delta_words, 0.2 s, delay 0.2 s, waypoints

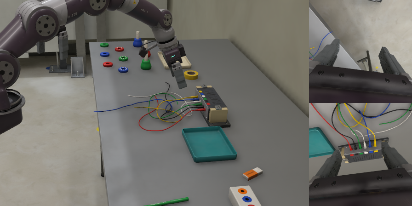R 103 584 1327, 33 94 6, -18 0 98, 94. L -335 514 1355, 0 100 0, -86 0 51, 94. Camera 727, 2 46 89, 100 -3 0

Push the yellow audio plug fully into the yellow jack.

done
